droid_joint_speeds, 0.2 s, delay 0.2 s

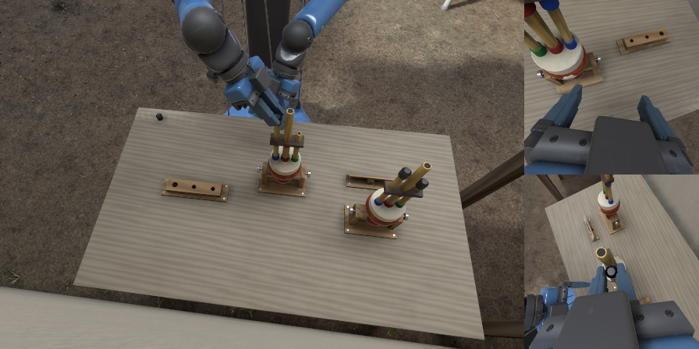R joints -23 14 103 28 -91 -44, 508 82 340, 17 59 -79, 96 -27 0, 19. L joints -29 -23 110 -2 -49 2, 389 54 173, 56 -27 -78, -46 -89 -2, 94. Torso joints 802. Base. Camera 911 112 881, -43 -7 -90, -12 99 -2

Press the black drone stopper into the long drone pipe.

[0.01, 0.01, -0.05, 0.04, 0.00, 0.00, 1.00, 0.00, 0.00, 0.00, 0.00, 0.00, -0.01, 0.00, 0.000, 0.000, 0.000, 0.00]
